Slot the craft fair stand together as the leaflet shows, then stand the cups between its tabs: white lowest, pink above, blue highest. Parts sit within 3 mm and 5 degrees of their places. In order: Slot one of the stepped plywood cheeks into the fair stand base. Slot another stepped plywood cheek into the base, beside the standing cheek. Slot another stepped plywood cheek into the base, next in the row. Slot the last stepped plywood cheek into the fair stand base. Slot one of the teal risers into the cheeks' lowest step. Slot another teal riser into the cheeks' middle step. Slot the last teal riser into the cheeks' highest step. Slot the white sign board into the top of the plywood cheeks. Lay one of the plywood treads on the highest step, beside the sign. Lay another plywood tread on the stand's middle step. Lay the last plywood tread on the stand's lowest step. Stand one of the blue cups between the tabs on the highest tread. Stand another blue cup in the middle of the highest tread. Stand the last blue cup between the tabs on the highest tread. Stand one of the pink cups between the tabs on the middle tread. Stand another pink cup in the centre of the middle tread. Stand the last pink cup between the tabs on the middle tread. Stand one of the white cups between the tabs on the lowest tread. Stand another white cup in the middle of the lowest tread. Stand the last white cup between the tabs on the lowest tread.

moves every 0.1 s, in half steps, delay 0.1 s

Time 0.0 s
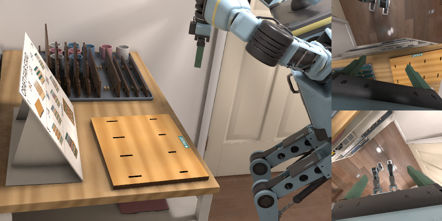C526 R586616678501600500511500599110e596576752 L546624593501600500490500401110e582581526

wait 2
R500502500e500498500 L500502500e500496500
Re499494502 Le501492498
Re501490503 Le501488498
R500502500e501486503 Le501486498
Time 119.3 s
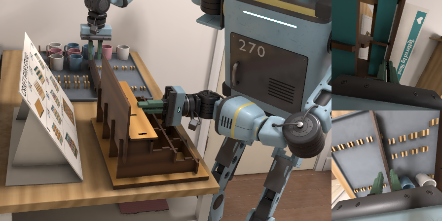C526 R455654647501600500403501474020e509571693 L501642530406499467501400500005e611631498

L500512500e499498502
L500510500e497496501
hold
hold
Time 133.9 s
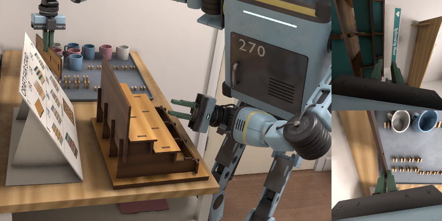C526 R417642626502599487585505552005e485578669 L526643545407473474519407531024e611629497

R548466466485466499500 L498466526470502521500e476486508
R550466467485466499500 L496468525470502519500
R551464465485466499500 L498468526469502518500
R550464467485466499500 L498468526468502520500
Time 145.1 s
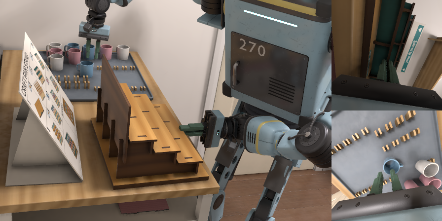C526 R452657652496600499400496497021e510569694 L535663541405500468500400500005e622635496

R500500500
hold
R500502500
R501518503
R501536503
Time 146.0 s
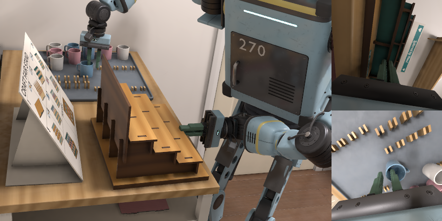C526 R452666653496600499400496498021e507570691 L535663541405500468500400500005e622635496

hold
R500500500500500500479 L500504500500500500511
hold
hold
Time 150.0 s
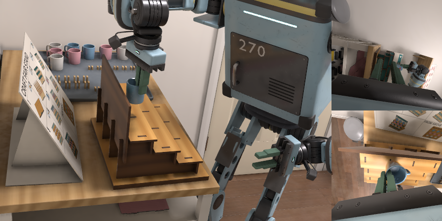C526 R504620509498600505442495581004e484577579 L588663510410500456500400500024e679624481

R518526446497510501500e531508455
R507544472500506500500
R501542489
R498526499
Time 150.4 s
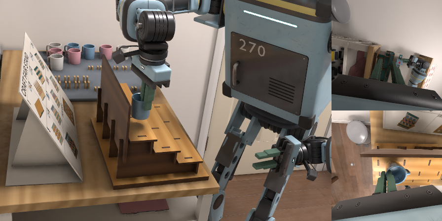C526 R507627501498600504447495585004e489580573 L588663510410500456500400500024e679624481

hold
hold
hold
R500510500500496500500
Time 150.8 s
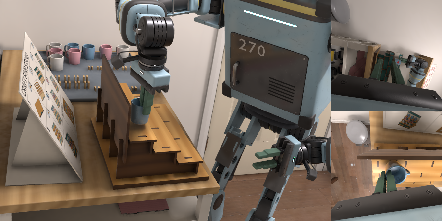C526 R507628501498600504447495585004e489581573 L588663510410500456500400500024e679624481

R500518500500492500500
R500520500500494500500
R500514500500496500500
R500508500
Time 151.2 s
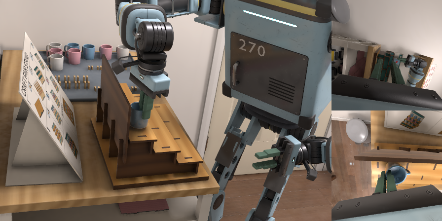C526 R507632501498600504443496582004e489583573 L588663510410500456500400500024e679624481

hold
hold
R500502500500500500517
hold
hold
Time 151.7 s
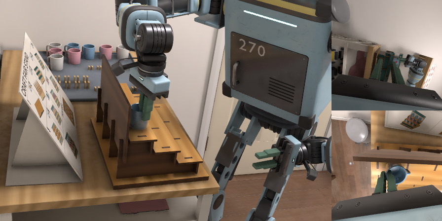C526 R507633501498600504443496582020e489583573 L588663510410500456500400500024e679624481

hold
R500494500
R502474501
R500454504
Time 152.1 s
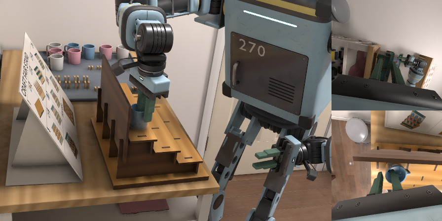C526 R507630501498600504443496582021e489582573 L588663510410500456500400500024e679624481

R492444525500498500500
R483448552500496500500
R475474577500494500500e455488567
R470506592500494500500e452502588 L499500502
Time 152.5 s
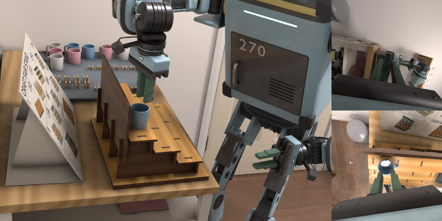C526 R504621511498600503441496580021e483578582 L588663510410500456500400500024e679624481

R468520600500494500500e454512596
R468518600500492500500e462512599
R470522601501492498500e469514598
R468518600501492498500e475508604
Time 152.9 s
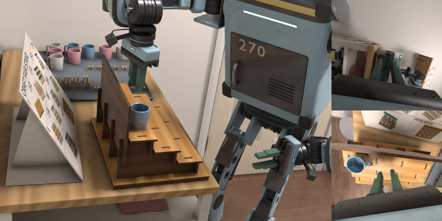C526 R497625533497600503436496577021e474580604 L588663510410500456500400500024e679624481

R468520600503492499500
R468518600502492501500
R467520602500492500500
R469518598500494500500
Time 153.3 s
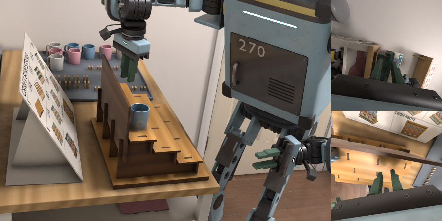C526 R490629555497600503432496573021e472582627 L588663510410500456500400500024e679624481

R468518600500494500500
R468518600500492500500
R468518600503492499500
R469520603503492499500
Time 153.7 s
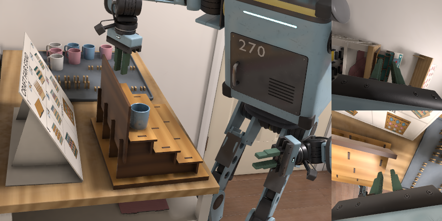C526 R483633577497600503428496569021e476581652 L588663510410500456500400500024e679624481

R468520600500492500500
R467518602500492500500
R470518601502492501500
R469518603502494501500
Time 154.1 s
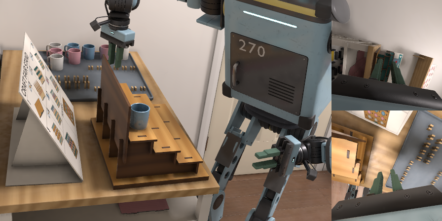C526 R477637599497600502424496565021e488576673 L588663510410500456500400500024e679624481

R468518600500494500500e565478575
R467518602500492500500e567480567
R467518602500492500500e565480557
R470518601502492501500e561480548
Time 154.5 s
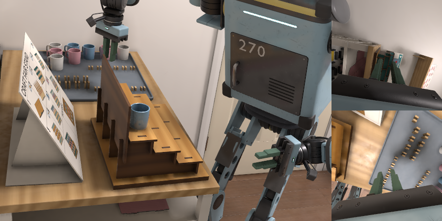C526 R470641620498600502420497560021e502571688 L588663510410500456500400500024e679625481

R470518601502492501500e559482543
R470518601500492500500e553484533
R470518601500492500500e546488525
R470518601502494501500e542490523
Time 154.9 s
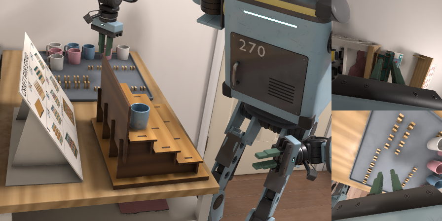C526 R463645642497600501417497556021e514568696 L588663510410500456500400500024e679624481

R470518601502494501500e534494517
R470518601500492500500e529498514
R470518601500492500500e523500512
R470518601502492501500e516504508
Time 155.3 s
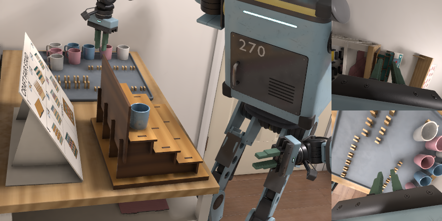C526 R457649664497600501414497551021e520567699 L588663510410500456500400500024e679624481

R470518599500492500500
R470516601500492500500
R468516600502492501500
R470518595502492501500
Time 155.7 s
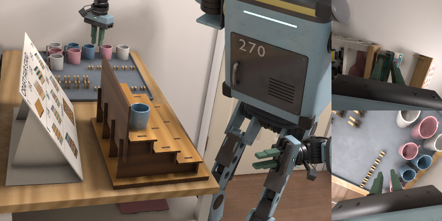C526 R450653686497600501411497546021e521569699 L588663510410500456500400500024e679624481

R479522574
R486522547500496500500
R494514521e496512498
Re502508501
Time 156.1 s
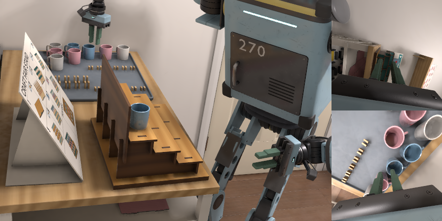C526 R446657697497600500410498543021e518572699 L588663510410500456500400500024e679624481

R500500500
hold
R498502499
R498518499
R499536497
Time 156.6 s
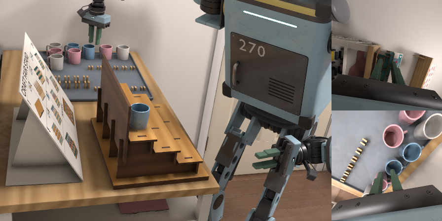C526 R446658697497600500410497543021e518573698 L588663510410500456500400500024e679624481

R499542497
R498540499
R500526500
R500508500
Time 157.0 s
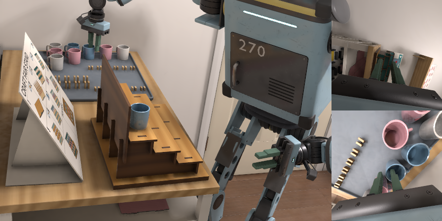C526 R446666697497600500410497543021e515576697 L588663510410500456500400500024e679624481

hold
R500498500502500501478
hold
hold
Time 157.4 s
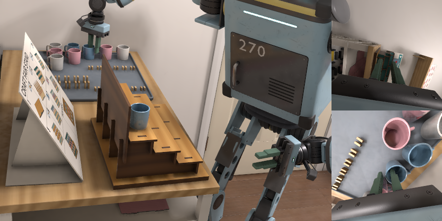C526 R446667697497600501410497543007e515575697 L588663510410500456500400500024e679624481

hold
hold
hold
R500478500
R501452498
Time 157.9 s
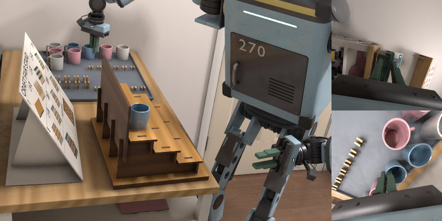C526 R446666697497600501410497543004e516575697 L588663510410500456500400500024e679624481

R507434481500502500500
R513430457498504499500
R521446430498506499500e524478510
R528468409500510500500e517484506
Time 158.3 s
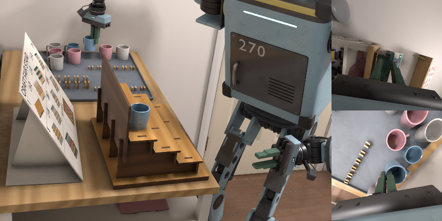C526 R448652691497600501411497545004e521569699 L588663510410500456500400500024e679624481

R528480400500510500500
R529482403500508500500
R530482401497508501500
R530482399498510499500
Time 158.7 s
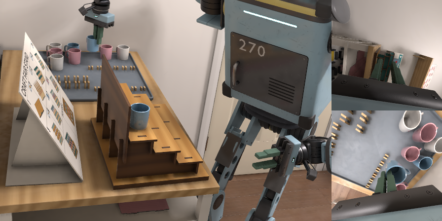C526 R454648670497600502414496551004e521566699 L588663510410500456500400500024e679624481

R529480398498510499500e479502489
R528480400500510500500e474508489
R530480401500508500500e468508484
R530482401498508499500e462508481
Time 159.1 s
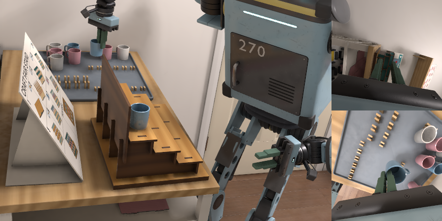C526 R461643648497600502418496557004e516566696 L588662510410500456500400500024e679624481

R530482399498510499500e454514475
R530478401500510500500
R530482399500510500500
R530482399498510499500
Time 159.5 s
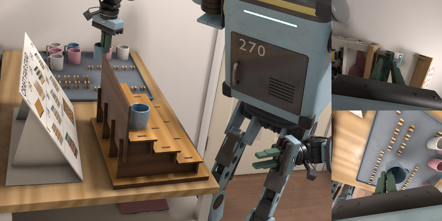C526 R468639627497600503422496563004e504569689 L588663510410500456500400500024e679624481

R530482401498508499500
R530480401500508500500
R532480400500510500500
R532480400498510499500
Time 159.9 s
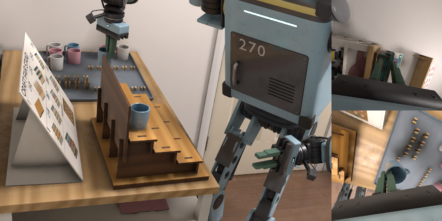C526 R474635605497600503427496568004e490574676 L588663510410500456500400500024e679624481

R530482401498510499500
R530482401500510500500
R531480402500508500500
R531480402500508500500e458514396
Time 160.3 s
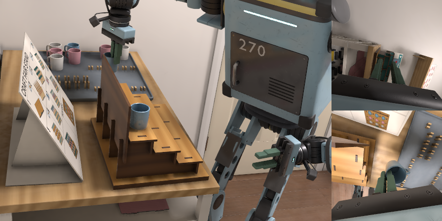C526 R481631584498600503432496573004e478580656 L588663510410500456500400500024e679624481

R532480400500510500500
R532480400500510500500
R531480402498508499500
R531480402498508499500
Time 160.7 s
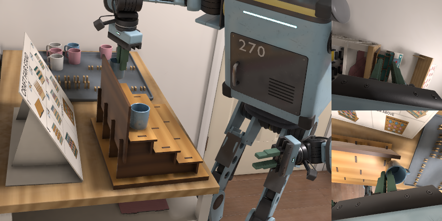C526 R487627562498600504437496578004e472582631 L588663510410500456500400500024e679625481

R531480402500508500500
R531480402500510500500e507492392
R531482402500510500500e514488395
R530484403500508500500e521488401
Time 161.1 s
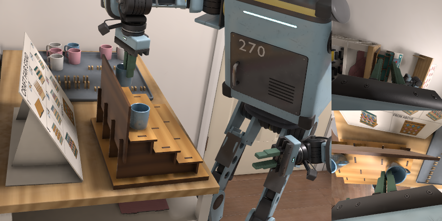C526 R494622540499600504443496582004e473581607 L588663510410500456500400500024e679624481

R522504424500506500500
R516522445497506501500
R510540471
R503542490
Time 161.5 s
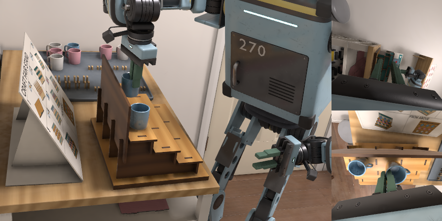C526 R499624525499600504447496585004e477583595 L588663510410500456500400500024e679624481

R500528500
hold
hold
hold
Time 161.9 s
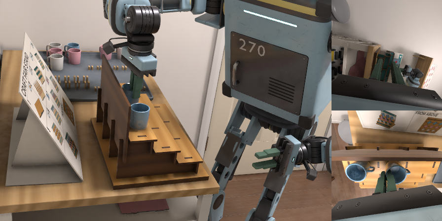C526 R499629525499600503447497585004e477585595 L588663510410500456500400500024e679624481

R499508502502498501500
R499514502502496501500
R499516502
R500510500
R500506500
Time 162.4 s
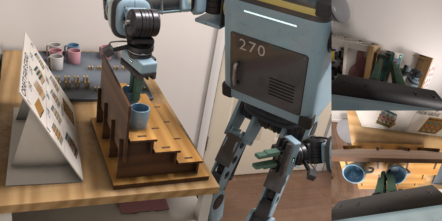C526 R499632525498600504445496584004e477586596 L588663510410500456500400500024e679624481

hold
hold
R500500500498500499517
hold
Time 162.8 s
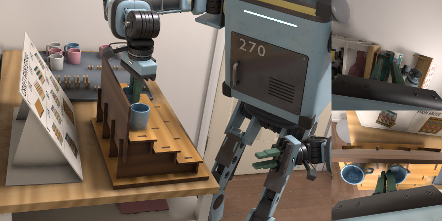C526 R499632525498600504445496584013e477586596 L588663510410500456500400500024e679624481

R500500500500500500500
R500500500
R500488500
R500464500
